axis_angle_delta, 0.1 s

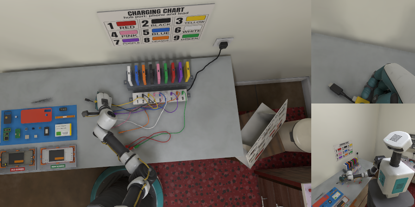R 486 -441 823, 40 25 -88, 58 -81 3, 2, tips 17 34 107, 18 57 109, 6 45 65, -10 42 58, -21 41 52. Base. Camera 84 -477 2091, 11 -12 -99, -77 -64 -1

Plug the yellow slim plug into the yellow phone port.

position: 0.0 0.0 -0.2; rotation: 0.20 0.92 -0.33 0.1; gripper: 0.1; thumb: 0.0 0.0 -0.1; index: 0.0 0.0 -0.1; middle: 0.0 0.0 0.0; ring: 0.0 0.0 0.1; little: 0.0 0.0 0.0
base: 0.0 0.0 0.0
